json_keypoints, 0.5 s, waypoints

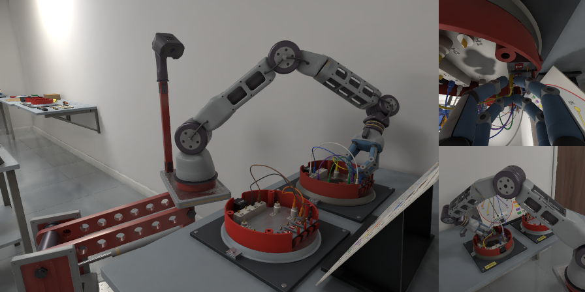R 731 -389 78, -64 -27 -72, 38 -93 1, 9, tips 18 -13 146, 18 12 146, -18 7 146, -18 -5 147. Base. Camera 22 -1037 414, 34 90 -27, 93 -36 -2
{"arm": {"points": [808.1, -356.2, 164.5, 725.8, -375.2, 78.0, 736.8, -402.3, 78.4], "thumb": [18.3, -13.4, 146.2], "index": [18.4, 11.9, 146.4], "middle": [-18.4, 7.4, 146.5], "ring": [-18.4, -4.8, 146.8]}, "base": [0.0, 0.0, 0.000]}

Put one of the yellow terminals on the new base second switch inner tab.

{"arm": {"points": [806.0, -358.0, 161.3, 723.8, -377.2, 74.8, 734.4, -403.5, 75.2], "thumb": [18.3, -8.4, 147.2], "index": [18.4, 9.4, 148.2], "middle": [-18.4, 1.4, 144.1], "ring": [-18.4, 0.7, 144.5]}}
